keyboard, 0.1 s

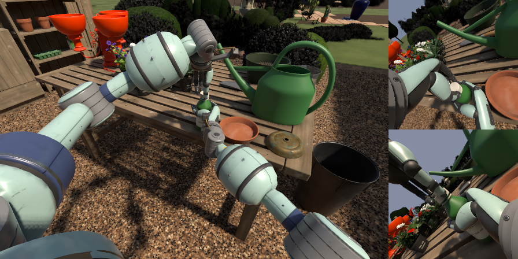R 9 357 598, -65 8 76, 76 -3 65, 15, tips 17 32 122, 20 66 123, 4 58 122, -12 64 122. L 35 288 571, 1 100 0, -1 0 -100, 23, tips 18 -27 124, 22 -66 125, 4 -65 125, -12 -60 122. Camera 1202, 0 62 78, 100 1 0

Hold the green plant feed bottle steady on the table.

R> x15 L> a1 f1 w1 q7 x13
